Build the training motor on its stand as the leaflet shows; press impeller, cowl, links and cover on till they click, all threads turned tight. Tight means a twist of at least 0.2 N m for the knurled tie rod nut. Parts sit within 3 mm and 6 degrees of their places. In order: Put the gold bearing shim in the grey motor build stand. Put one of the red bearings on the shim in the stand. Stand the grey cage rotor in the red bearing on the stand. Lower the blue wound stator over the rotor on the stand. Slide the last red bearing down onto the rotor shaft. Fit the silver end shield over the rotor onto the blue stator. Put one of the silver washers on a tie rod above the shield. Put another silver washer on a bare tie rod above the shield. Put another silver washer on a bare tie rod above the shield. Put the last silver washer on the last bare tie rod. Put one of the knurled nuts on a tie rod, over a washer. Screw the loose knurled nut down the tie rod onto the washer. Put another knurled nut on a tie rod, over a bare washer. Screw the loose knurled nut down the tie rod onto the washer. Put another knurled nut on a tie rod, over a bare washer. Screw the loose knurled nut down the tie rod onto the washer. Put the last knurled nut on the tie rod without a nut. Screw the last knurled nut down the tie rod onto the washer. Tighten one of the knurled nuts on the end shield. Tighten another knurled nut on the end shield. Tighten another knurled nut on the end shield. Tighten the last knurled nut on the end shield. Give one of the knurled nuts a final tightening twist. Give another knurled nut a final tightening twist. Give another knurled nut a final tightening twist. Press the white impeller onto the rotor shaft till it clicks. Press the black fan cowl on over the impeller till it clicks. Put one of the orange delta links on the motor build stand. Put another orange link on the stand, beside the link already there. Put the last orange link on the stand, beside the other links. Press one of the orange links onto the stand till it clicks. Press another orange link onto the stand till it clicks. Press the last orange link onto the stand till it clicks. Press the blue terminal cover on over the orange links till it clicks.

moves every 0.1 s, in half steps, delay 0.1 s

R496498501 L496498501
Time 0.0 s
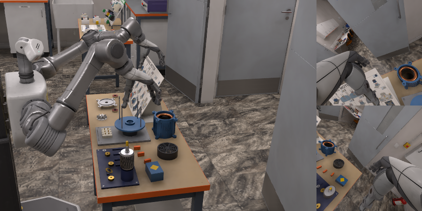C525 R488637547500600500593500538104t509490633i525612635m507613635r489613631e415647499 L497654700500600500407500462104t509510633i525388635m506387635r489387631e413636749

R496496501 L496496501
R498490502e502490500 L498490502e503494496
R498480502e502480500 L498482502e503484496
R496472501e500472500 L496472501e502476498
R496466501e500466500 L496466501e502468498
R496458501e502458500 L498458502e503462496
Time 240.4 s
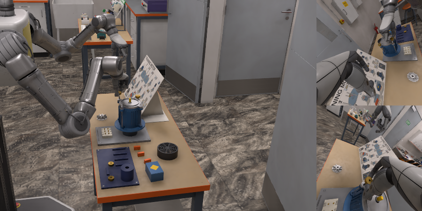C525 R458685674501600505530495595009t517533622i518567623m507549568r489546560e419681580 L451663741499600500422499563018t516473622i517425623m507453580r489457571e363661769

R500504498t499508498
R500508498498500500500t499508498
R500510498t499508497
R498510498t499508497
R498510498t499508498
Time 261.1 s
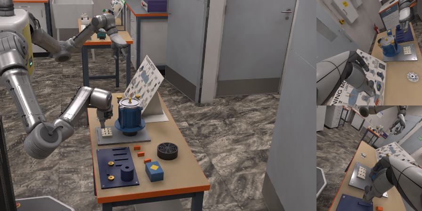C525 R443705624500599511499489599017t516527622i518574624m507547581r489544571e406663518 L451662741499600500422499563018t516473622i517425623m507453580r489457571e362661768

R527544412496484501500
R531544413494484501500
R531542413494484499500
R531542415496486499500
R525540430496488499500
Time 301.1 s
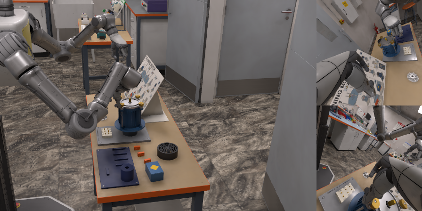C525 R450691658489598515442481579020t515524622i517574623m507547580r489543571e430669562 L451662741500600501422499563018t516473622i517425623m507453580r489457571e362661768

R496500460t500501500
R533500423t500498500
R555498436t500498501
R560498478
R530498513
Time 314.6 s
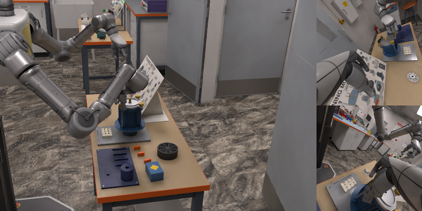C525 R458691651488598516441480578018t516527622i517574623m507547580r489543571e432666557 L451663741499600501422499563018t516473622i517425623m507453580r489457571e362661768

R462496535t501505500
R468498542t501507499
R475500542t501506499
R473498523t501507499
R474498496
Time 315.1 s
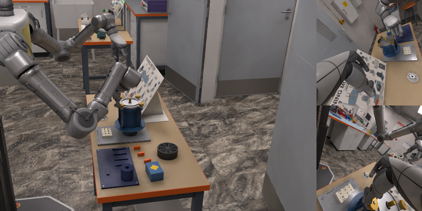C525 R450691658489598515442481579019t516526622i517574623m507547580r489543571e430668561 L451662741500600501422499563018t516473622i517425623m507453580r489457571e362661768

R502500451t500500501
R535498422t500498500
R557498443t500497500
R562498487
R551498511e525486534
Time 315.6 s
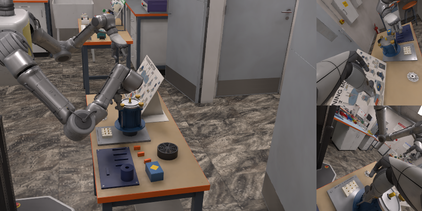C525 R455691649489598516441481578017t516528622i517574623m507547580r489543571e430666554 L451662741500600501422499563018t516473622i517425623m507453580r489457571e362661769

R532498515
R513498507
hold
hold
hold
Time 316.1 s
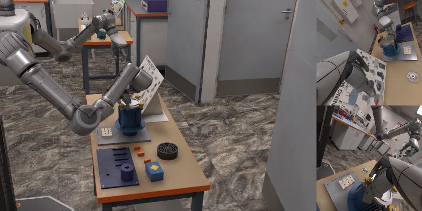C525 R463691651488598515441481578018t516527622i517574623m507547580r489543571e434664559 L451663741499600500422499563018t516473622i517425623m507453580r489457571e362661769

R487500495
R477500495
R466498505
R461498518
R463498529
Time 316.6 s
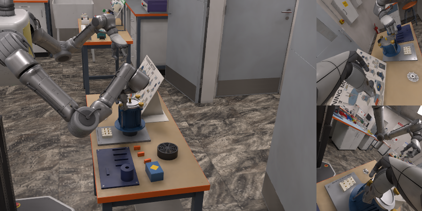C525 R459691651489598515441481578019t516525622i517574623m507547580r489543571e432666558 L451663741499600500422499563018t516473622i517425623m507453580r489457571e362661768

R466498536t501505500
R472500543t501508500
R475500542500498500500t501508500
R472498525
R475498501t501508499
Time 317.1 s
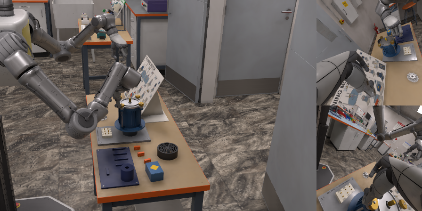C525 R450691658489598515442481579021t515523623i517574623m507547580r489543571e430669561 L451662741500600501422499563018t516473622i517425623m507453580r489457571e363661768

R505498456t500501499
R537498424t500498500
R555498442t500497500
R557498484
R523498517
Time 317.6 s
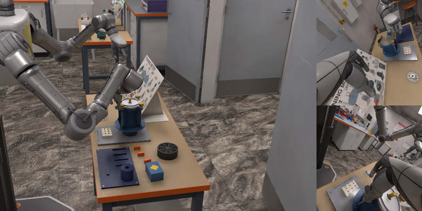C525 R455691649489598515441481578016t516528622i517574623m507547580r489543571e430666555 L451662741500600501422499563018t516473622i517425623m507453580r489457571e362661769

R483498529
R465498531
R462498535t501505500
R466498544t502510500
R471498547t502512499
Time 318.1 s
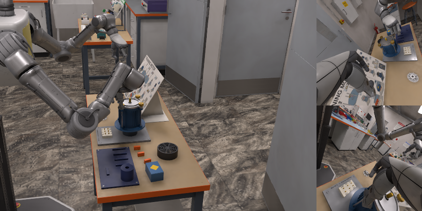C525 R454691654489598515441481579027t514518623i517574623m507547580r489543571e431667559 L451662740499600501422499563018t516473622i517425623m507453580r489457571e362661768

R472498527t502510499
R475498503t502513499
R503500460t501505499e493500474
R536498426t500498500e499488459
R555498442t499495500
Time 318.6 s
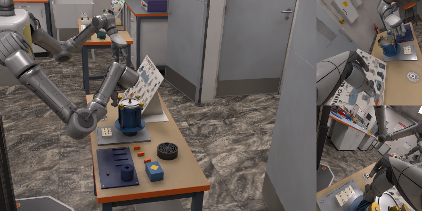C525 R449691657489598515441482578013t517532622i517574623m507547580r489543571e429669559 L451663742499600500422499563018t516473622i517425623m507453580r489457571e362661769

R561498483
R549498509
R533498515
R514498509
R502498500
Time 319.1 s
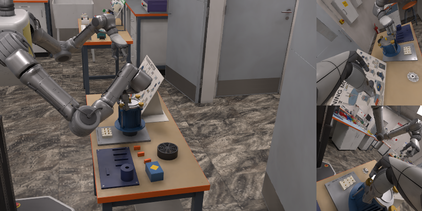C525 R463691651488598515440481578018t516527622i517574623m507547580r489543571e434664559 L451663741499600500422499563018t516473622i517425623m507453580r489457571e362661768

hold
hold
R498482498
R498466500
R498454500
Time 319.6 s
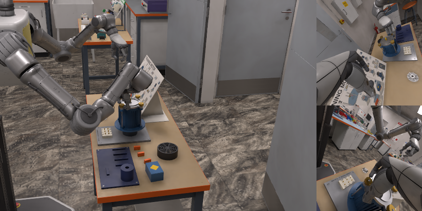C525 R463690651489598515440481578018t516527622i517574623m507547580r489543571e435663559 L451662741499600500422499563018t516473622i517425623m507453580r489457571e362661769

R498452498
R499460496
R497472497
R498486498
R498494498
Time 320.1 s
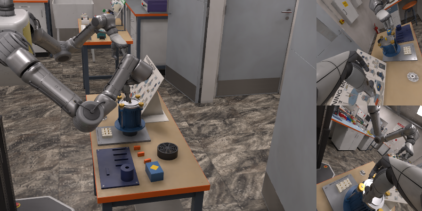C525 R463680651489598515440481578018t516527622i517574623m507547580r489543571e438659559 L451663741499600500422499563018t516473622i517425623m507453580r489457571e362661769

hold
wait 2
Rt499497504i500505505m499500505
Rt497488510i501517511m498504523
Rt495474512i504528511m498526545
Rt495471507i506529505m500551546
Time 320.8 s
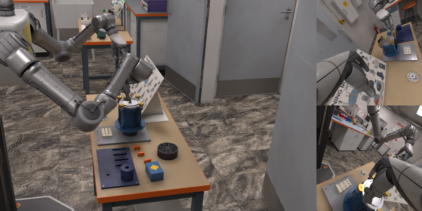C525 R463679651489598515440481578026t515522627i517582630m506546589r489543571e438659559 L451663741499600500422499563018t516473622i517425623m507453580r489457571e362661769

Rt496477500i505515501m501559528
Rt498488498i505508499m501536508
Rm501518501
hold
hold
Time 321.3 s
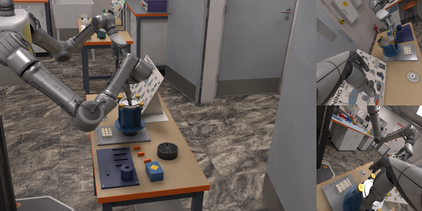C525 R463679651489598515440481578104t509490633i526612635m506609635r489543571e438659559 L451663741499600500422499563018t516473622i517425623m507453580r489457571e362661769

R498498498498492500500t501504501i500498501m500498500
R498496498498482498500t501508501i500495501m500494500
R498494500497474497500t502510501i500492501m500491500
R498496500495470497500t502510500i500491500m500490500
R498494500495466495500t502509500i500490500m500490500
